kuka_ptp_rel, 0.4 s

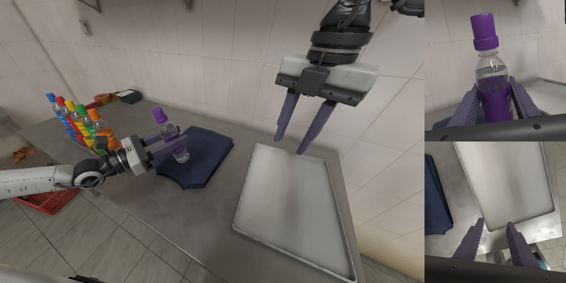R joints 124 25 -99 90 -59 96 101, 438 -95 293, 0 0 -100, -60 -80 0, 44. L joints 72 87 -102 125 -105 -27 -4, 494 215 217, 76 -64 5, -65 -76 0, 51. Torso joints 346. Base. Head 14 40. Camera 153 20 504, 74 18 -64, 24 -97 0

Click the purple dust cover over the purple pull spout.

R: PTP_REL {A1 0.14, A2 -0.04, A3 0.08, A4 -0.17, A5 0.12, A6 0.18, A7 -0.06}
L: PTP_REL {A1 -0.57, A2 9.83, A3 2.22, A4 -4.68, A5 -3.56, A6 -0.76, A7 8.73}
L: GRIP(46.9)
SET_torso({t1 -1.6})
